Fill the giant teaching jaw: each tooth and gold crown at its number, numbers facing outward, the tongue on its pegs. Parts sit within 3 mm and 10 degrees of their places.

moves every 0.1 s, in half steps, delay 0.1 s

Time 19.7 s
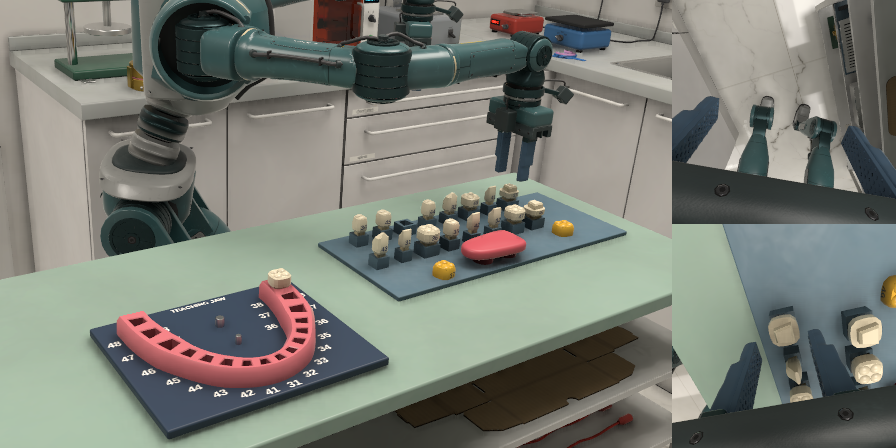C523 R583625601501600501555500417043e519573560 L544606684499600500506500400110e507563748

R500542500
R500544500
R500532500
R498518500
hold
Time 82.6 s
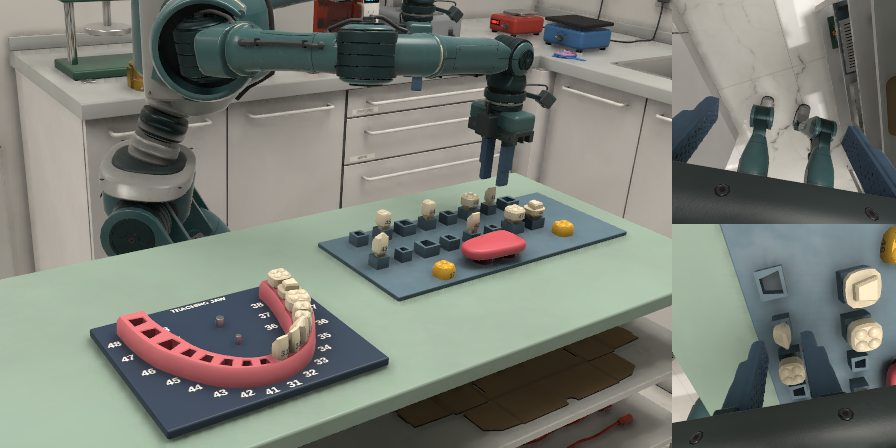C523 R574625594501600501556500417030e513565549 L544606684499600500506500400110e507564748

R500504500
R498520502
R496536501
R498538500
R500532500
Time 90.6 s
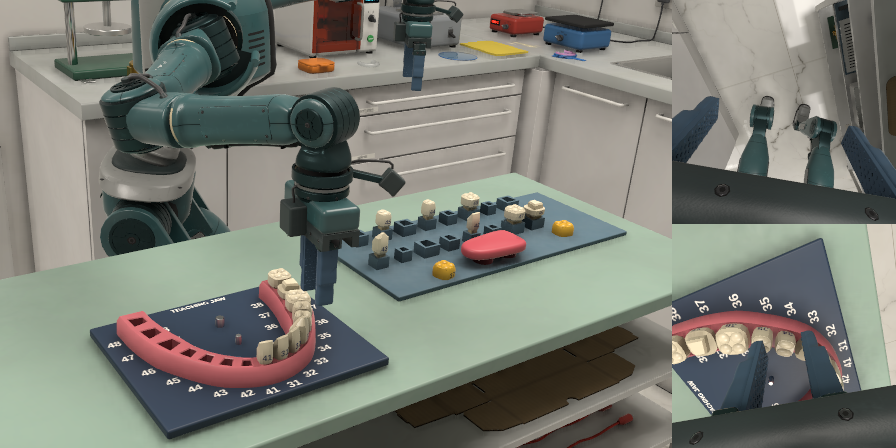C523 R503622478502600499544498410031e438581516 L544606684499600500506500400110e507564748

R563502589502496500500e521496497
R563502589502496500500e529496496
R562500586502496500500e531492497
R562500586502496500500
R564500587500496498500
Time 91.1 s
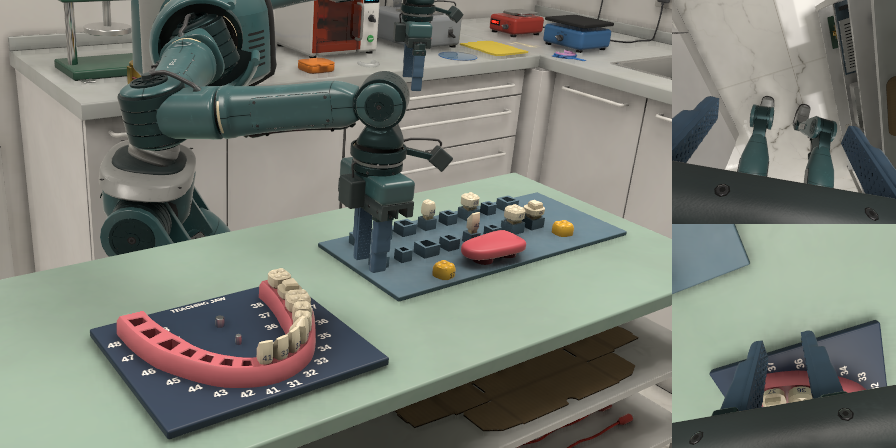C523 R520622502501600500547499412031e446579515 L544606684499600500506500400110e507564748

R564500587500496498500
R561500588502496500500
R562500586502496500500
R562500586500496500500
R562502586500496500500
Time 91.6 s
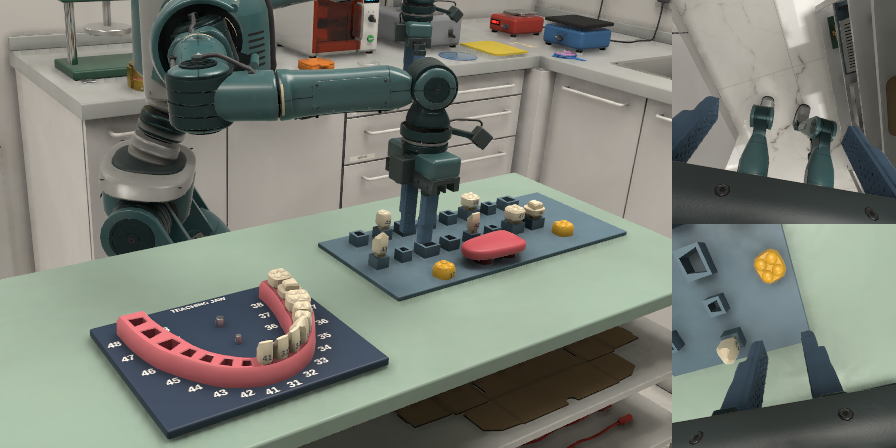C523 R537622527500600500551499414031e462573516 L544606684499600500506500400110e507564748

R562502586502496498500e572472519
R562504586502496498500
R562506586500496498500
R562512586500496500500
R560512584502496500500
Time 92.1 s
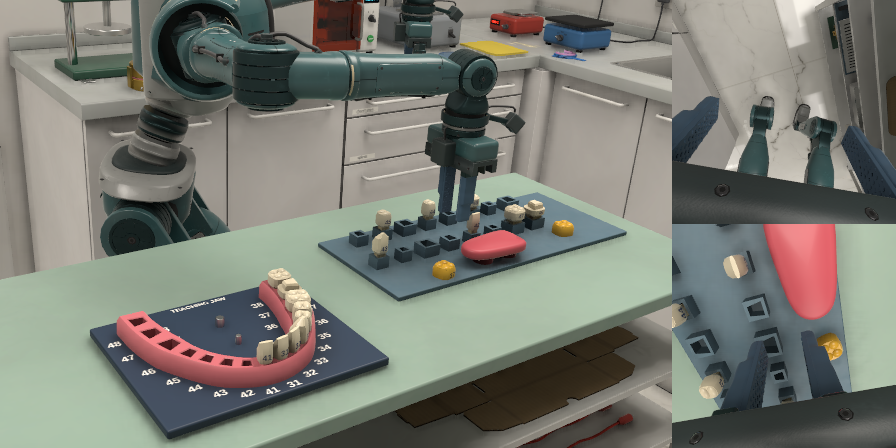C523 R554624551500600500554500416031e483566523 L544606684499600500506500400110e507564748

R545512565
R530510541500498498500
R513504518
R503502505
R500500500
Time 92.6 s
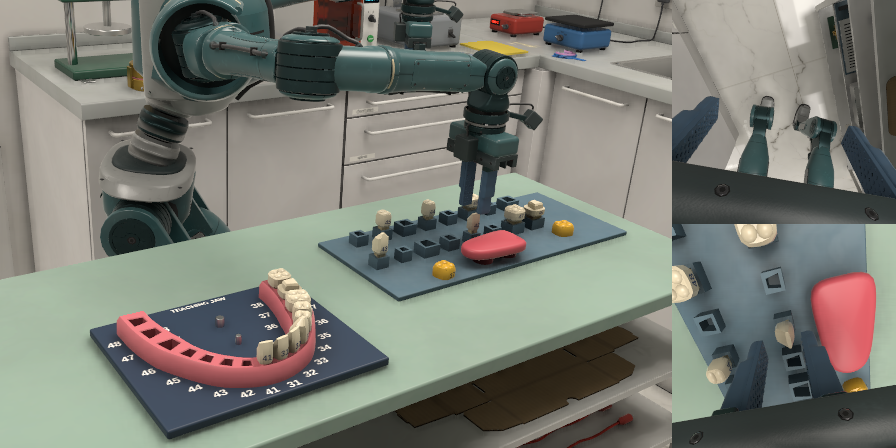C523 R561626562501600501555500417031e493566529 L544606684499600500506500400110e507564748

hold
R500504500
R500520498500498500500
R500536498
R502536498
R500528500
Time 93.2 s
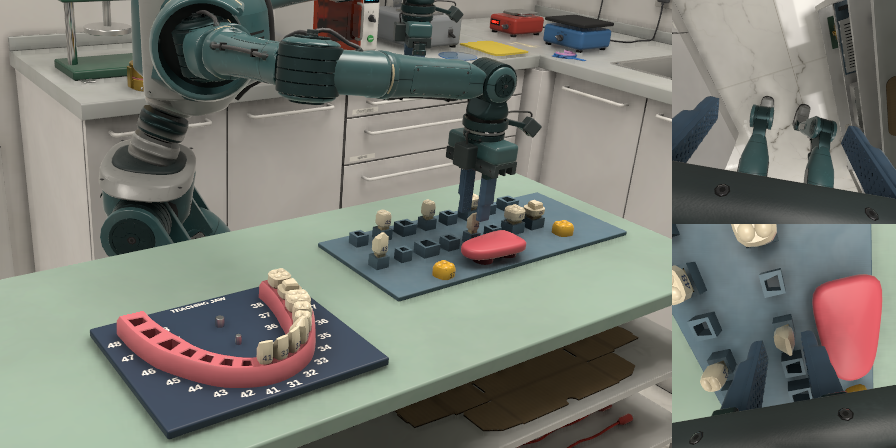C523 R561631561501600501556500417031e493568529 L544606684499600500506500400110e507564748

R500514500
hold
R500500500
hold
R500500500500500500469
hold
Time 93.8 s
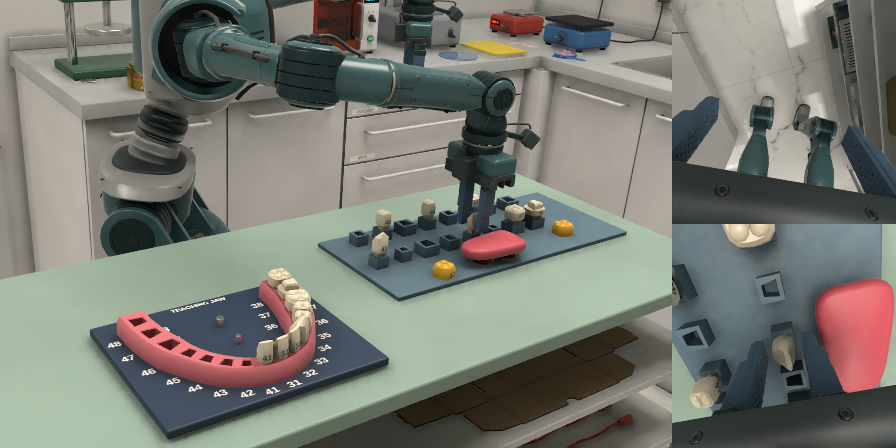C523 R561634561501600501556500417031e493568529 L544606684499600500506500400110e507564748

hold
hold
hold
hold
R500488500
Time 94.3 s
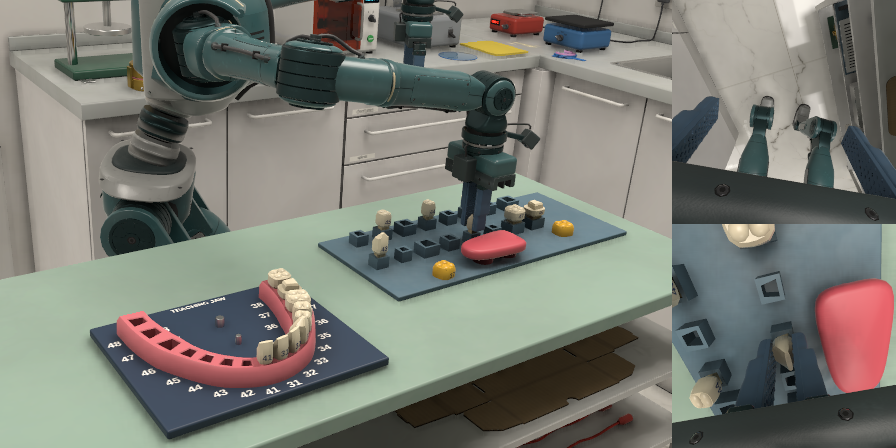C523 R561634561501600501556500417016e493568529 L544606684499600500506500400110e507564748

R500474500
R500460500e496482499
R497452495
R483442477500504500500
R465440454500508500500
